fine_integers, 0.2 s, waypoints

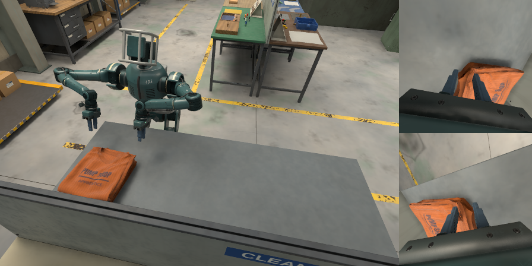R 404 -223 960, 37 1 -93, -93 0 -37, 34. L 406 103 959, 37 -1 -93, 93 -2 37, 34. Base. Camera 1221 631 1906, -70 -15 -70, -23 97 3
40367,-22264,95967,-20082,20123,-3813,3352,40555,10264,95853,20375,19909,3769,3417,0,0,0

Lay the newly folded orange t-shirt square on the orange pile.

41609,-20887,95342,-19753,19683,-4087,3052,41488,9288,95323,19992,19422,4135,3017,-22,24,-2
